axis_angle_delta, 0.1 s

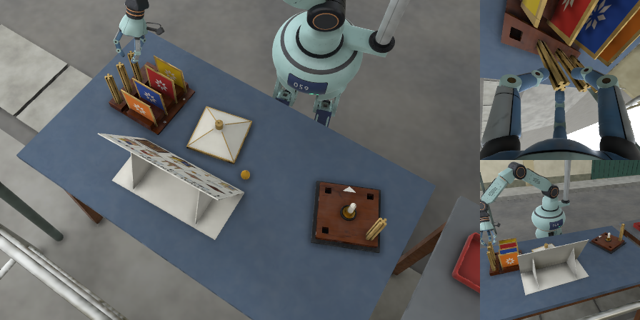R 203 -620 170, 41 -12 -90, 87 -24 43, 41, tips 0 -28 147, 25 15 147, -25 14 147. Base. Camera 1073 67 1404, -43 -14 -89, -31 95 0

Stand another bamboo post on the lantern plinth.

position: 0.0 0.0 -1.1; rotation: -0.96 0.20 -0.20 0.1; gripper: 4.1; thumb: 0.0 0.0 0.0; index: 0.0 0.0 0.0; middle: 0.0 0.0 0.0
base: 0.0 0.0 0.0
